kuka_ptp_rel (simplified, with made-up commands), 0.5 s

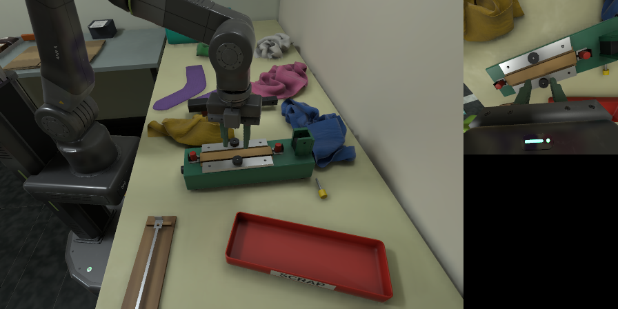R joints 3 30 81 0 70 91, 548 -89 130, 0 0 -100, 100 -7 0, 38. Torso joints 329. Base. Camera 597 -527 529, -10 70 -71, 99 10 -4

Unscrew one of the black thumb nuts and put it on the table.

PTP_REL {A1 1.89, A2 1.65, A3 -0.36, A4 -0.16, A5 -1.15, A6 3.97}
